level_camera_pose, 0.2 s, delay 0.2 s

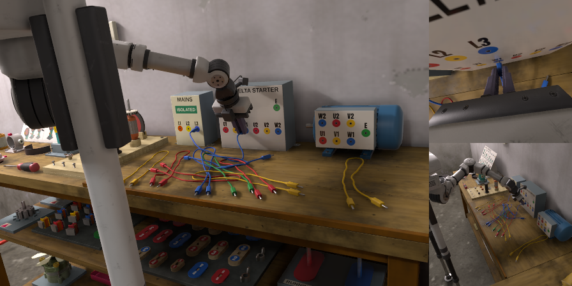R 60 267 1117, 26 86 44, 86 0 -51, 10. Base. Camera 343, -3 26 96, 99 11 0
R515567529526586544586500449010 B500500500

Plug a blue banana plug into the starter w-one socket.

R517567533526586544586501449000
